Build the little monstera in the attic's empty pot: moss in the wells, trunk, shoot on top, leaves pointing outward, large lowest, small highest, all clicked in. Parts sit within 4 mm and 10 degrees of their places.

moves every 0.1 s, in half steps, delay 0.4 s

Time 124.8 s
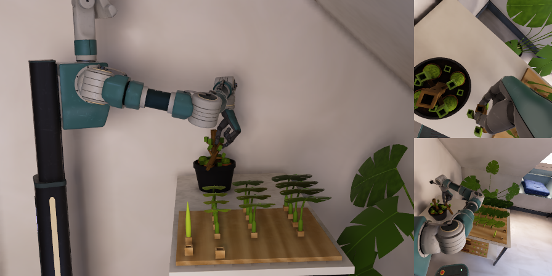C511 R513594738449586501586551503003t515535624i515561625m507545563r490542556l478542551e498554656

R491430514527496472500
R490432511527498474500
R487432512529498474500
R486436520533496480500
R485442529535494485500
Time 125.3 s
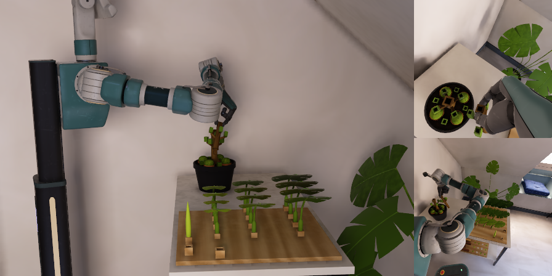C511 R512575743473594522596524516003t515535624i515561625m507545563r490542556l478542551e499549649

R485454535534492493500e497508490
R484464539532490499500
R487474536528490504500
R488482532524492504500
R489488526519492505500
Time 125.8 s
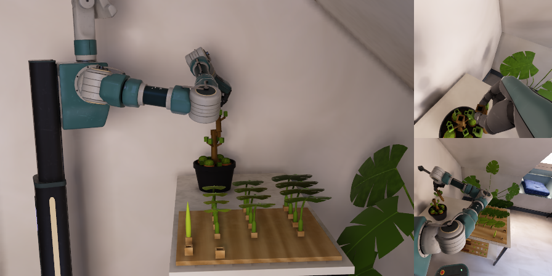C511 R510559749486588545597504523003t515535624i515561625m507545563r490542556l478542551e498549645

R490492522515494505500
R493496512
hold
hold
R497502501501500498500
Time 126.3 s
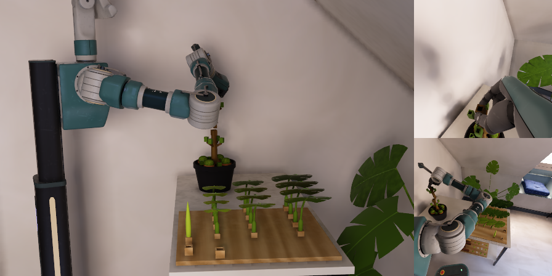C511 R507553757479576562595501531003t515535624i515561625m507545563r490542556l478542551e497553644

hold
hold
R497506503506500502500
R495512502509500503500
R495514502
